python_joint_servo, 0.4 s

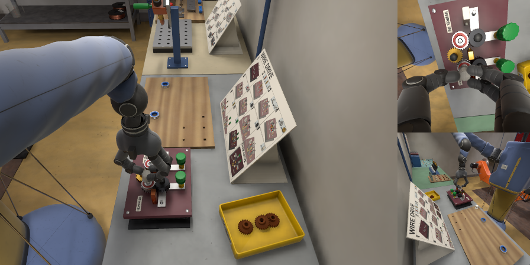R joints 128 46 -128 131 -67 13 -164, 579 -257 118, 0 0 -100, 89 -45 0, 13, tips 0 -18 158, 15 15 159, -15 18 161. Torso joints 609. Base. Camera 590 -725 730, 21 67 -71, 96 -29 1
arm.servo_j([2.230, 0.801, -2.240, 2.291, -1.161, 0.226, -2.856])
arm.gripper.move(0.013)
arm.move_thumb(0.000, -0.018, 0.158)
arm.move_index(0.015, 0.015, 0.159)
arm.move_middle(-0.015, 0.018, 0.161)
torso.move(0.609)
base.move(0.000, 0.000, 0.000)

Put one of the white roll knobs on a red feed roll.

arm.servo_j([2.209, 0.799, -2.244, 2.291, -1.153, 0.202, -2.855])
arm.gripper.move(0.000)
arm.move_thumb(0.000, -0.012, 0.155)
arm.move_index(0.015, 0.010, 0.156)
arm.move_middle(-0.015, 0.009, 0.156)
